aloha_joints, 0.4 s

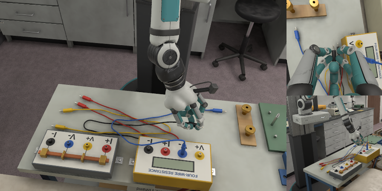R joints -18 48 107 68 25 5, 554 269 84, 10 44 -89, 67 -69 -27, 23, tips 0 -26 146, 25 -8 147, 8 7 145, 12 -17 93, -10 -6 145. Torso joints 786. Base. Camera 1047 287 739, -63 -22 -75, -34 94 1
[-0.322, 0.839, 1.870, 1.182, 0.438, 0.089, 0.14, 0.000, -0.026, 0.146, 0.025, -0.008, 0.147, 0.008, 0.007, 0.145, 0.012, -0.017, 0.093, -0.010, -0.006, 0.145, 0.786, 0.000, 0.000, 0.000]

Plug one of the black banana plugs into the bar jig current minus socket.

[-0.288, 0.714, 1.944, 0.950, 0.309, 0.055, 0.13, 0.000, -0.026, 0.146, 0.025, -0.009, 0.147, -0.004, -0.005, 0.135, 0.012, -0.017, 0.093, 0.005, 0.003, 0.135, 0.786, 0.000, 0.000, 0.000]
